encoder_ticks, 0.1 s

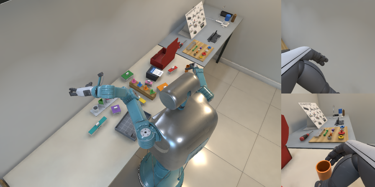R joints 14 37 26 63 25 -33 64, 499 -690 71, 74 10 -67, 14 -99 1, 53, tips 15 13 124, 21 81 125, 4 81 125. L joints 85 -22 30 124 -55 -103 28, 478 379 543, 84 -14 -53, -17 -99 0, 96, tips 15 12 123, 21 -106 124, 4 -106 125. Torso joints 383. Base. Camera -258 552 1381, 47 -39 -79, -61 -79 3
2209,2473,2346,2765,2336,1673,2776,53,15,13,124,21,81,125,4,81,125,3013,1798,2390,3464,1421,874,2372,96,15,12,123,21,-106,124,4,-106,125,383,0,0,2048

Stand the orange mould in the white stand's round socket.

2208,2473,2347,2767,2336,1672,2776,51,15,15,124,21,78,125,4,79,125,3013,1798,2390,3465,1421,874,2372,96,15,12,123,21,-106,124,4,-106,125,383,0,0,2048
